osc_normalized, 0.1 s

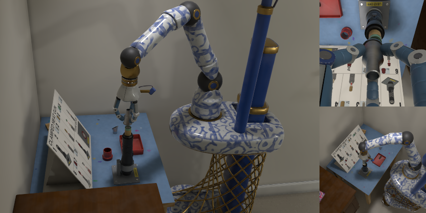R 441 217 286, 1 -1 -100, 45 90 0, 25, tips 0 -20 146, 18 10 146, -18 10 146. Base. Camera 528 1419 1026, -15 -86 -49, -99 13 7

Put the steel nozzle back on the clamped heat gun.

[-0.002, 0.001, -0.020, 0.000, 0.000, 0.000, 0.86, 0.000, 0.000, 0.000, 0.000, 0.000, 0.000, 0.000, 0.000, 0.000, 0.000, 0.000, 0.000]
